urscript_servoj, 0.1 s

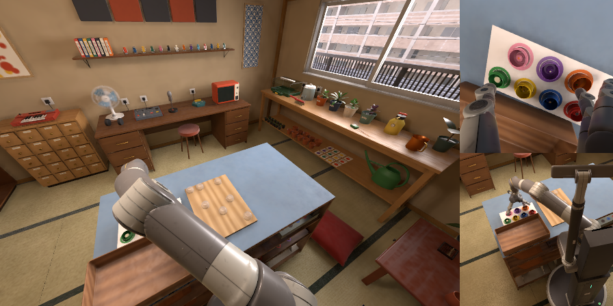R joints -52 58 -30 70 18 73 55, 598 430 92, -7 12 -99, 49 -86 -14, 152, tips 0 -93 176, 30 123 158, 0 90 178, -30 125 157. Torso joints 792. Base. Camera 24 135 854, 77 -20 -61, -25 -97 0
servoj([-0.9126, 1.0082, -0.5254, 1.2196, 0.3158, 1.2659, 0.9601])
rq_move(0)
set_thumb([0.000, -0.093, 0.176])
set_index([0.030, 0.123, 0.158])
set_middle([0.000, 0.090, 0.178])
set_ring([-0.030, 0.125, 0.157])
set_torso([0.792])
set_base([0.000, 0.000, 0.0000])

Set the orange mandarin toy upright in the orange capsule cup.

servoj([-0.9109, 1.0118, -0.5242, 1.2170, 0.3171, 1.2645, 0.9599])
set_thumb([0.000, -0.092, 0.176])
set_index([0.030, 0.125, 0.157])
set_middle([0.000, 0.090, 0.179])
